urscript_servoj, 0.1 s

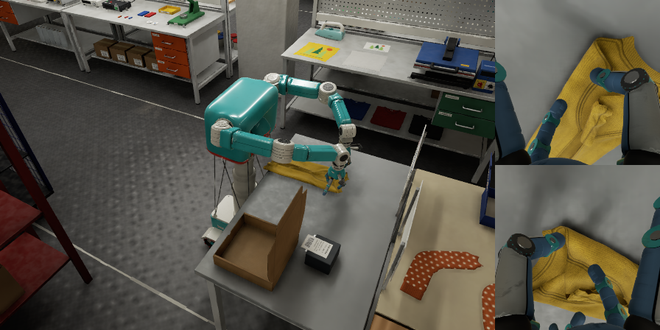R joints 96 22 -96 54 -70 72 61, 571 -69 858, -1 5 -100, -97 23 2, 38, tips 0 -26 124, 92 0 112, 0 26 123, -94 0 111. L joints 89 31 -85 69 -83 77 41, 545 98 856, -2 -5 -100, 97 -23 0, 38, tips 0 26 123, 96 0 109, 0 -26 123, -96 0 109. Torso joints 393. Base. Camera 843 -1386 2131, -38 65 -66, 87 49 -3
servoj([1.6670, 0.3878, -1.6812, 0.9458, -1.2219, 1.2617, 1.0561]) # right
rq_move(178) # right
set_thumb([0.000, -0.026, 0.124]) # right
set_index([0.092, 0.000, 0.112]) # right
set_middle([0.000, 0.026, 0.123]) # right
set_ring([-0.094, 0.000, 0.111]) # right
servoj([1.5452, 0.5412, -1.4760, 1.1995, -1.4442, 1.3410, 0.7076]) # left
rq_move(178) # left
set_thumb([0.000, 0.026, 0.123]) # left
set_index([0.096, 0.000, 0.109]) # left
set_middle([0.000, -0.026, 0.123]) # left
set_ring([-0.096, 0.000, 0.109]) # left
set_torso([0.393])
set_base([0.000, 0.000, 0.0000])

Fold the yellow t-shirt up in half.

servoj([1.6620, 0.3665, -1.6846, 0.9438, -1.2273, 1.2506, 1.0739]) # right
set_index([0.096, 0.000, 0.108]) # right
set_middle([0.000, 0.025, 0.123]) # right
set_ring([-0.098, 0.000, 0.107]) # right
servoj([1.5414, 0.4867, -1.4762, 1.1012, -1.4445, 1.3402, 0.6629]) # left
set_base([0.000, 0.000, -0.0005])
